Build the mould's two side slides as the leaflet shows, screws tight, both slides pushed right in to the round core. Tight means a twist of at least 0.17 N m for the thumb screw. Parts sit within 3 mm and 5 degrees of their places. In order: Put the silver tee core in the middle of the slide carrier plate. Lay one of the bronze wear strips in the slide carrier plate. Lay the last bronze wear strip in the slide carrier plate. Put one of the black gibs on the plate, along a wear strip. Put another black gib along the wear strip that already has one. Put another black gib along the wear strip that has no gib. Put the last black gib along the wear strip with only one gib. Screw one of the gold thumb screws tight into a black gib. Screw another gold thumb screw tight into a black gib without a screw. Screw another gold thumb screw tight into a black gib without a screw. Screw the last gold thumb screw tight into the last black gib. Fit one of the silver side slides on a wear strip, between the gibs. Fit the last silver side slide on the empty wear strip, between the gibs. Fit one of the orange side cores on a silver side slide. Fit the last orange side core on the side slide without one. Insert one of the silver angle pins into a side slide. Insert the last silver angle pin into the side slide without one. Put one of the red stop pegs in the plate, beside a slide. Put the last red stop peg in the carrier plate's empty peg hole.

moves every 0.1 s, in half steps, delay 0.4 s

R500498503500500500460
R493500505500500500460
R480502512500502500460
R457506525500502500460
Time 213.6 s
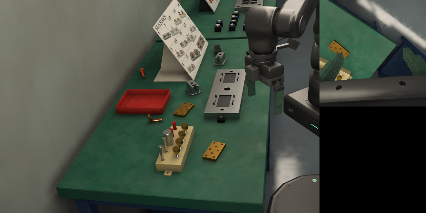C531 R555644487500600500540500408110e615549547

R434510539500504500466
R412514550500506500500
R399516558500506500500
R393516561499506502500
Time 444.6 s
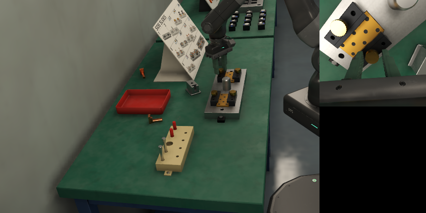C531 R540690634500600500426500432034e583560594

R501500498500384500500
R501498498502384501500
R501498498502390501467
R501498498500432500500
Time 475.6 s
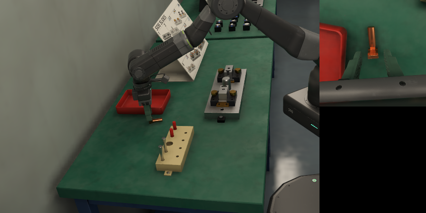C531 R463698575500600500503500400040e542592564

hold
hold
hold
hold
hold
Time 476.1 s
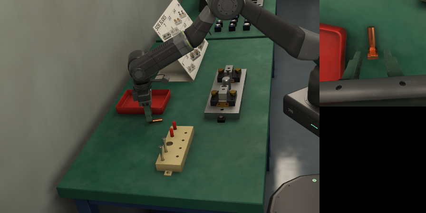C531 R463699575500600500503500400034e542592564

hold
R503488500
R504476501
R512458501500496500500
R525442504500488500500
R553434511500476500500
R581434520500462500500
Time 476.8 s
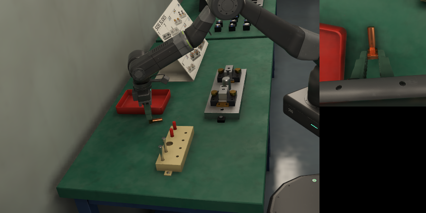C531 R463698575500600500503500400019e542592564

R601438523500452500500
R610446525501448498500
R616456527501444498500
R617462529501442498500
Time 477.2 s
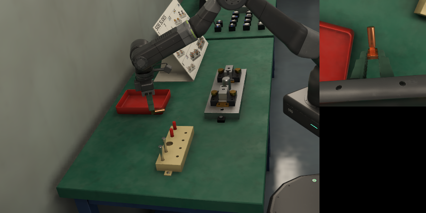C531 R469687576500600500513500401019e549583565

R619464530501442498500
R620468528501442498500
R622476530498442499500
R619484530500444497500
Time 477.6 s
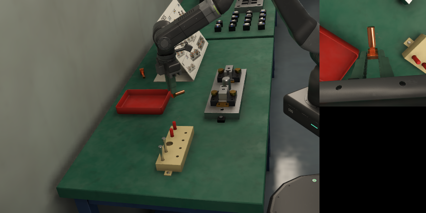C531 R492676582500600500550500413019e568566568

R607498526501448498500
R591512520501456498500
R563528514501470498500
R535536510500484500500
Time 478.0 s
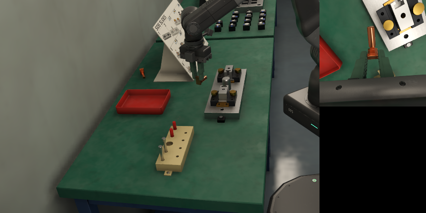C531 R517669588499600500582500443019e589554571

R515534504500492500500
R506524499
R501510498
R501502498
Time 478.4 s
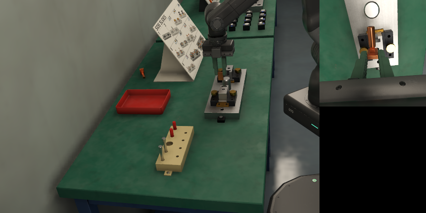C531 R537672592500600500596500472019e601550572

hold
hold
hold
hold
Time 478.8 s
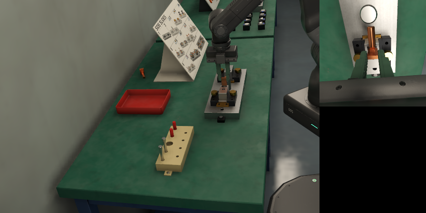C531 R539678593500600500597500475019e598551572

R500498500
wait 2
R501500498
hold
R501498498503500500500
R502498501515500507500
R503500502527500514500
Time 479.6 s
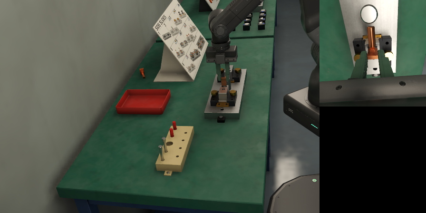C531 R538678593500600500597500475019e598551572

R503502500527498514500
R501502496521498509500
R501504496511500506500
R501504498503500502500
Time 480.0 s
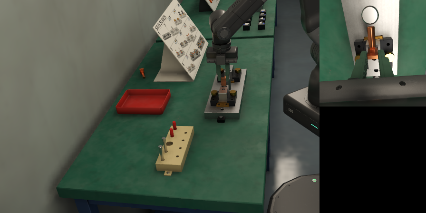C531 R538678593497600508597505475019e599551571

R501502498
R502500497
R504500495498500499500
R502502497494500498500
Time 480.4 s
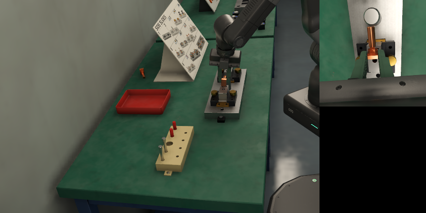C531 R538679592491597520596514477019e600550568

R502502501487502494500
R500504503477502490500
R499504504476502489500
R499504504480500490500
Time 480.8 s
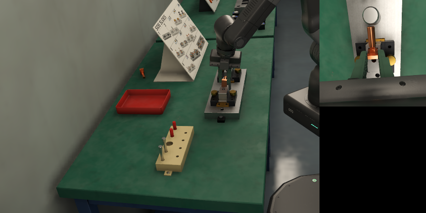C531 R539679592492598519596513477019e600550568

R499500502489500494500
R500498500496500499500
R501498498
hold
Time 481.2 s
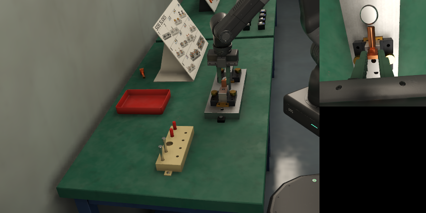C531 R538680593498600504597503475019e597551571

hold
R501506498
R501512498
R501516498
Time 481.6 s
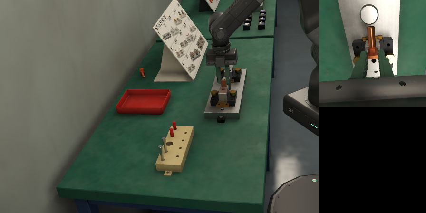C531 R538680593500600500597500475019e595552572

R503514500
R501510498
R501506498
R503504500
hold
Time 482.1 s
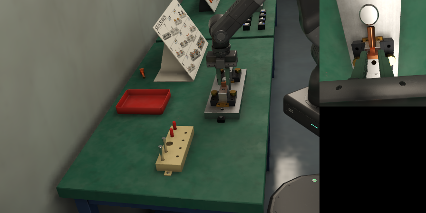C531 R538683593500600500597500475019e593553572

R503500502
hold
R502500501
hold
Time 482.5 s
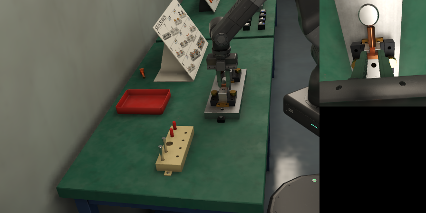C531 R538685593500600500597500475019e592553573

hold
R502500501501500498515
R502500501501500498512
hold
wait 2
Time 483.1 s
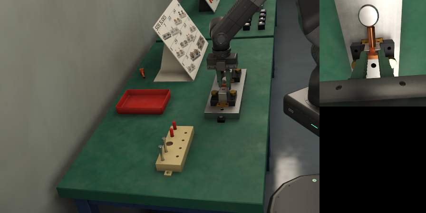C531 R538685593500600500597500475019e592553573

hold
R501492498
R501482498
R498466499499504502540
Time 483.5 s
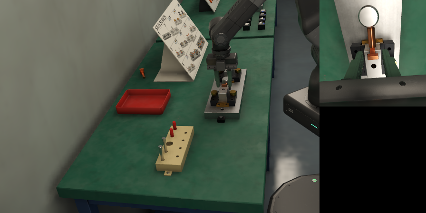C531 R538685593500600501597500475032e591553573

R490450500499512502540
R473436502496530502540
R449426500492554504540
R426426503489576507540
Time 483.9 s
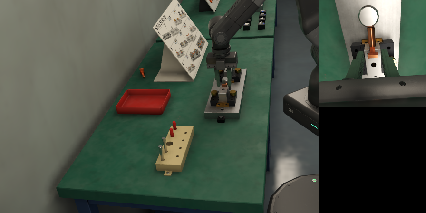C531 R538683593501600501597500475031e593553573

R411430504487590510540
R404434506487598513540
R403440507490600515540
R403444510495600516521
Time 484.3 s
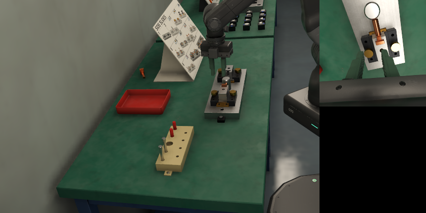C531 R532670594498600498588500453031e599551573

R403446510499600517500
R403448510501602518500
R403450513504602518500
R406450516506600518500
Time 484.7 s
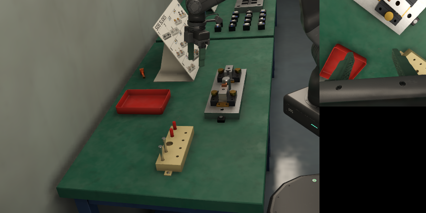C531 R511656595485599495535500406077e597552574

R409450515510600516500
R418454514513594513500
R432460512513582510500
R451470510509562507500
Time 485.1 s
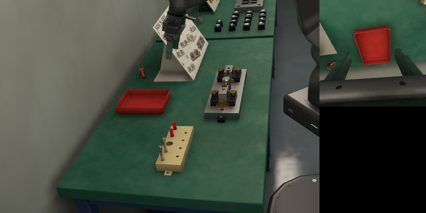C531 R490644599475596511461501408080e588555572

R469480507506540505500
R485488503505522504500
R497494500
hold
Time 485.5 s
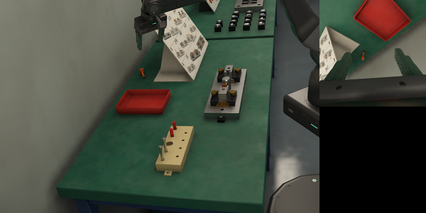C531 R471634602483592535411501455080e571564569

hold
hold
R509498489
R520498475
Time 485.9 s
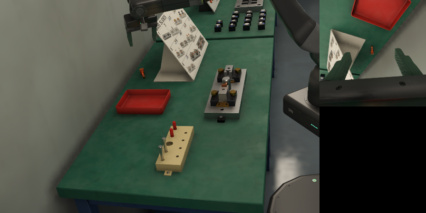C531 R467632603489591541403500474080e564569568

R534498453500502500500
R548498433
R558496413500502500500
R565496404
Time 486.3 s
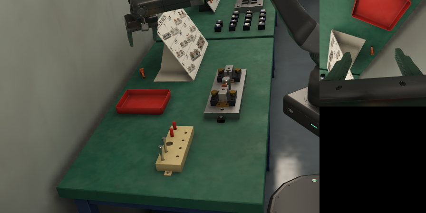C531 R468632602488591541404500473080e565568567

R568498401500502500500
R569500402498504499500
R569500402
R568498401500502500500
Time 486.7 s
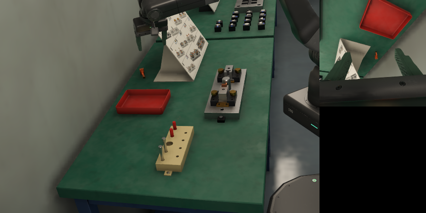C531 R478632586489590541403500475080e573563562

R568498401501504498500
R569498402
R569500402498502499500
R569498402497502500500
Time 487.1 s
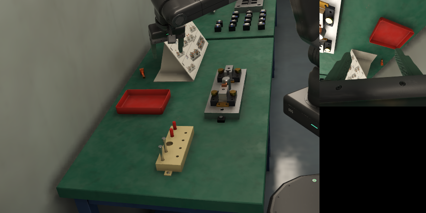C531 R492632564490590541403499477080e585557555

R567498402498504499500
R567500402
R568500401498502499500
R565498404
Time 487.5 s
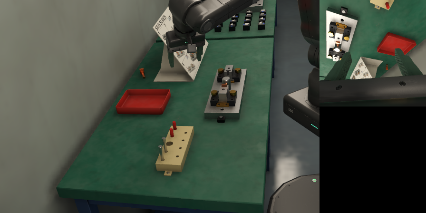C531 R506632542490590542402500478080e594554549

R559498412500504500500
R551500426
R536500447498502499500
R522498469
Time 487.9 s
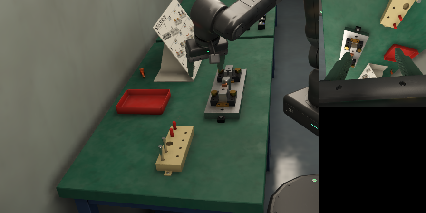C531 R521632520491590542402500480080e600554544

R511498489
hold
hold
hold
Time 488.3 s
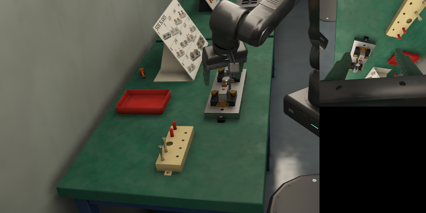C531 R530632505492590542402500482080e603555538

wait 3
R501498506
hold
hold
R502500501
B500500499
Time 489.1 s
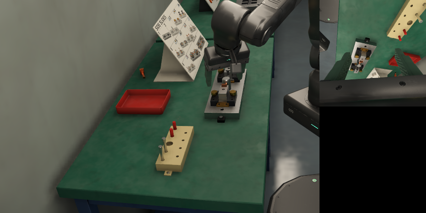C531 R531632504492591542402500482080e603555537

B500499493
B499497482
B498495469
B497493457
B497492446
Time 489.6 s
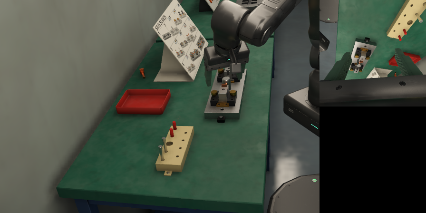C531 R530632505493591542402500482080e603555537

B496491437
B496490431
B496489427
B495488425
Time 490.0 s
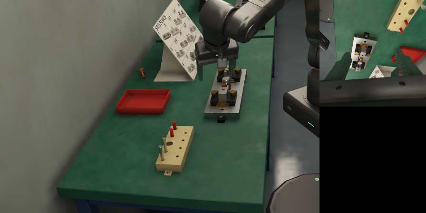C531 R525632517496590542400500491080e600555543

B495489425
B495489428
B496490433
B497491440
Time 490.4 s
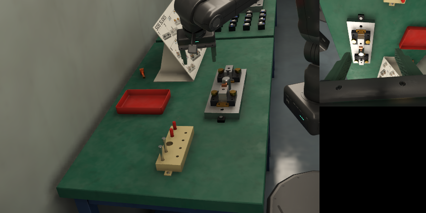C531 R515632547505591542401500511080e594555558

B497493450
B498494461
B498496473
B499498486
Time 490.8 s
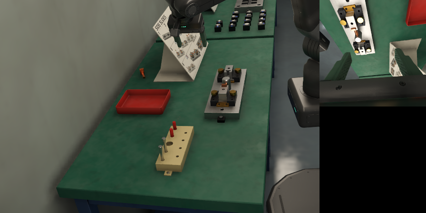C531 R513632582514591540405500533080e592555574

hold
hold
hold
hold
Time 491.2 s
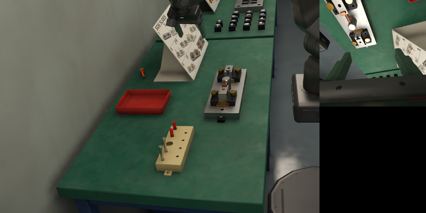C531 R514632601519591538410500544080e592555584

R502496501
R502484501
R502470504500498500460
R500446516500496500500
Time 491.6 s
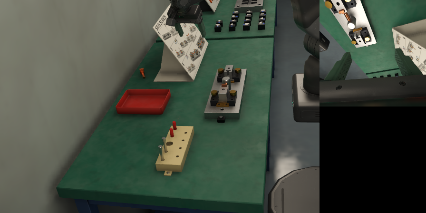C531 R514632602519591538411500545080e592555584

R494428531499492502500
R482426552497486500500
R469436575497480500500
R454454594499476502500
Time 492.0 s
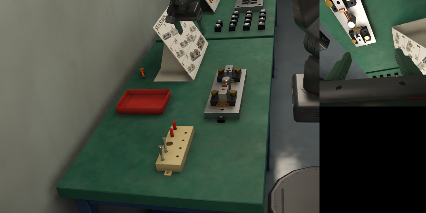C531 R514629602519590538410500544080e592554584

R445468602499474502500
R436484605497472500500
R430496602497472500500
R425508599499474502500
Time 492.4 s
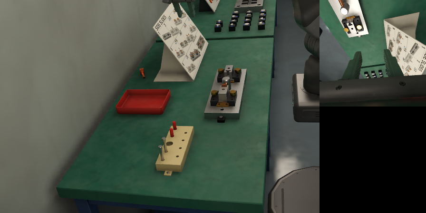C531 R510614613515591538406500535040e593554588

R423516595499476502500
R423528592499478502500
R422538589499478502500
R423548582497480500500
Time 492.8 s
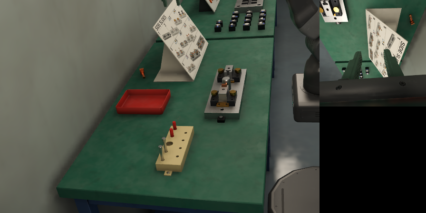C531 R496610635507592538401501515040e582559595

R424558575497482500500
R427572570499482502500
R433582562499484502500
R441592553499488502500
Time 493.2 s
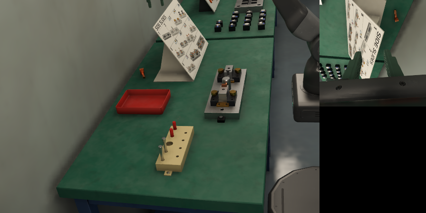C531 R479615656500593537400501498040e566570605

R447602545499490502500
R458608538500490503500
R464612530500492503500
R474614520500494500500
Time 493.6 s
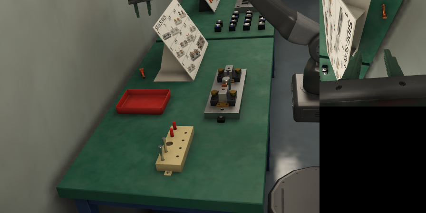C531 R464630672495594535401501485040e550589615

R479620517500496500500
R486618512
R492610507500498500500
R499590502
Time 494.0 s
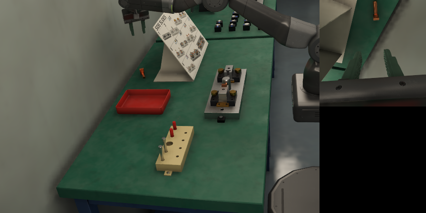C531 R454653681492594534402500478040e541605621

R500568500
R501544498
R501528498
R501512498
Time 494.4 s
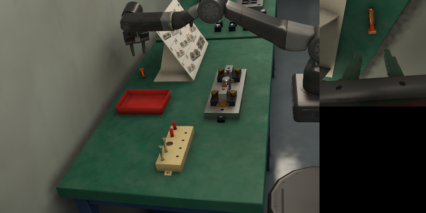C531 R450679684492594533403501476040e537616623

hold
hold
hold
hold
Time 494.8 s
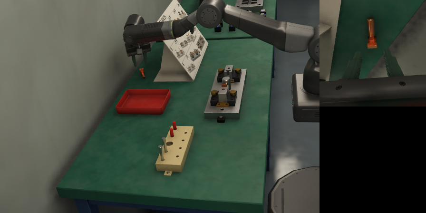C531 R450691684492594533403501476040e535619624

R504496498
hold
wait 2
R500508503500500503500
R501518506500502503500
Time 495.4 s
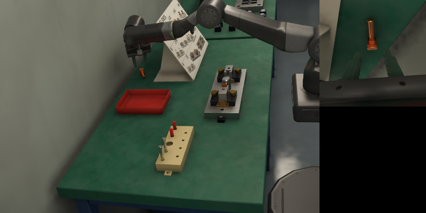C531 R450691684492594533403501476040e535619624

R502522507
R502522501
R503516500
R501510498
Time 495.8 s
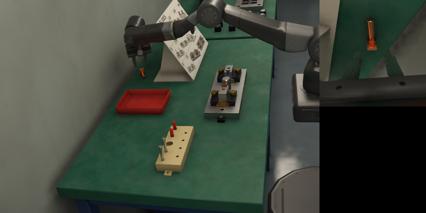C531 R450693684491594533403499476040e535619624

hold
hold
R501498498500500500460
hold
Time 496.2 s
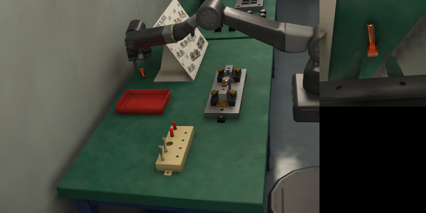C531 R450697685491594533403500477040e535622624

hold
hold
hold
hold
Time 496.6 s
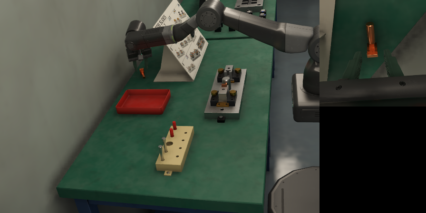C531 R449697685492594533403500477038e535622624

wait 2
R504488498
R504474498
R502452497
R504434495
R506410489
R506390482500502500500
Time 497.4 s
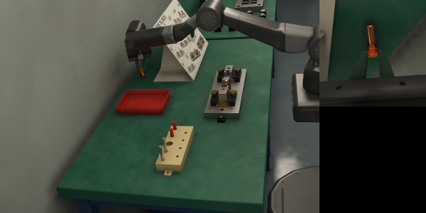C531 R449697685492594533403500477019e535622624

R509380472
R513382464500502500500
R517384452500504500500
R521390440500504500500
